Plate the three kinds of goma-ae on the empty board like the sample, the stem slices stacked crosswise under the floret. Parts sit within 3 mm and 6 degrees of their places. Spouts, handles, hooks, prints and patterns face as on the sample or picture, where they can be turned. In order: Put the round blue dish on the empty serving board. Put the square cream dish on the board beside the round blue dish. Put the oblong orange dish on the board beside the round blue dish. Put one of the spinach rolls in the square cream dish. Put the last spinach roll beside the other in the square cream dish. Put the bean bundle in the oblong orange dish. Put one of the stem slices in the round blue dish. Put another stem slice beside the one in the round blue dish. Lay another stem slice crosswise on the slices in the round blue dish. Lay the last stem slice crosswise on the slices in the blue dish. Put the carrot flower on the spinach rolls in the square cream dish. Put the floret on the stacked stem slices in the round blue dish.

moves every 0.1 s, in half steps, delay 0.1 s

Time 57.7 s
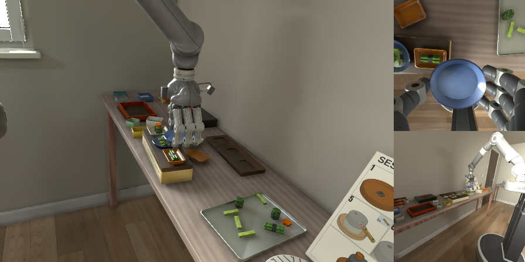C524 R496593456500600500538500408092t500439676i530547678m500554678r470546678e424460431

hold
B503500500
B513500499
B527500499
B540500498
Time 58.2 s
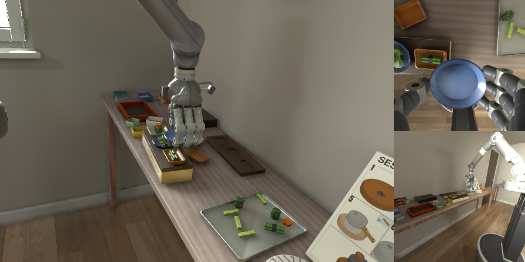C524 R497593457500600500538500408092t500439676i530547678m500554678r470546678e426460433

B550500498
B557500497
B560500497
B560500497
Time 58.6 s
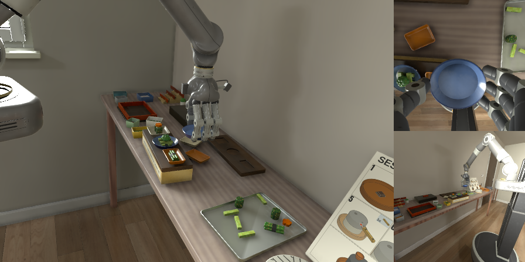C524 R512593471500600500538500407092t500439676i530547678m500554678r470546678e441460447

B556500497
B550500498
B540500498
B527500499
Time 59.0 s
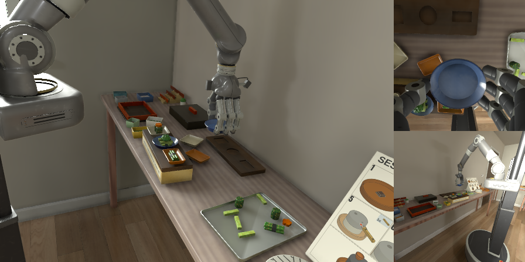C524 R530594488500600500537500407092t500439676i530547678m500554678r470546678e458460464

B513500499
hold
hold
hold
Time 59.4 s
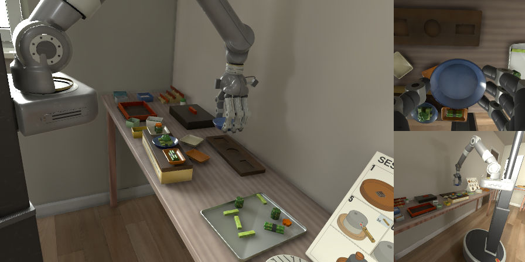C524 R536593492500600500537500407092t500439676i530547678m500554678r470546678e464460469

hold
hold
hold
R504498507500496500500
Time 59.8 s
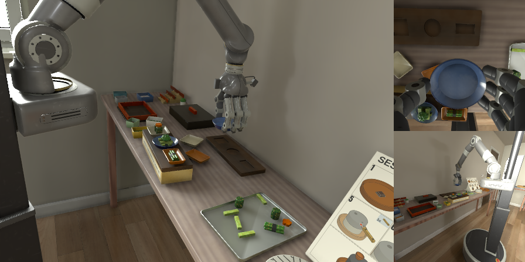C524 R535593492500600500537500407092t500439676i530547678m500554678r470546678e464460469

R509500516501492499500
R515516527500482497500
R520534536502474496500
R524544543502468496500
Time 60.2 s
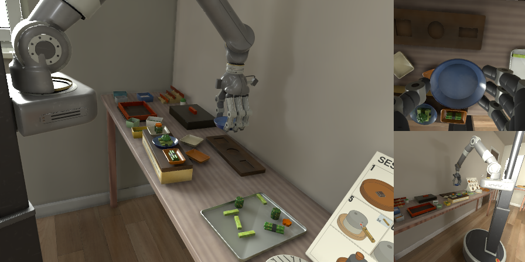C524 R537594495501600501543500410092t500439676i530547678m500554678r470546678e465462470

R526546542502466496500
R526544542504466496500
R524544540506466495500
R524544540506464495500
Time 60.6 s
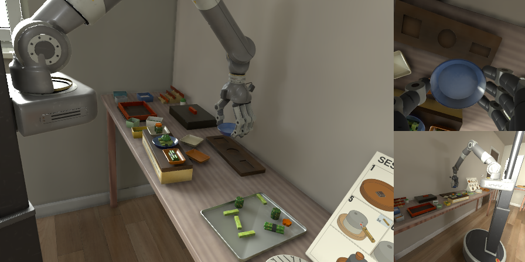C524 R543605505503600502564500423092t500439676i530547678m500554678r470546678e473470474

R523544542504466496500
R526544542504466496500
R526546542504466496500
R524544538506470497500
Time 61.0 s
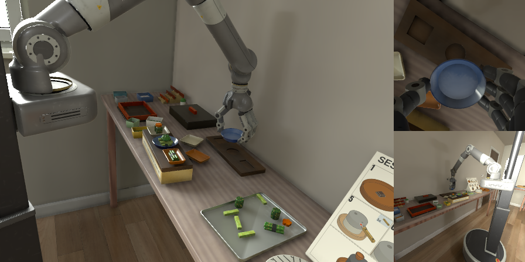C524 R548615514504600507582500443092t500439676i530547678m500554678r470546678e480480475

R519540532506474497500
R511532520503482497500
R504522510501490499500
R503510503
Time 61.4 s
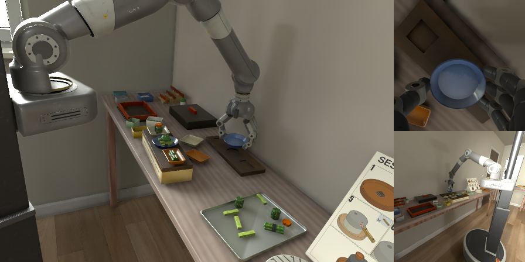C524 R552624521504599510592500461092t500439676i530547678m500554678r470546678e486490476

R501502499501500499500
hold
hold
R497510508
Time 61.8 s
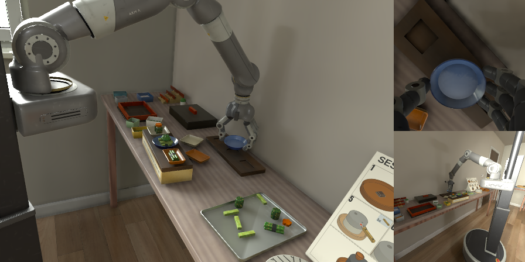C524 R553625522504599511593500462092t500439676i530547678m500554678r470546678e486491476

R495522515
R495528513
R498526504
R500520500
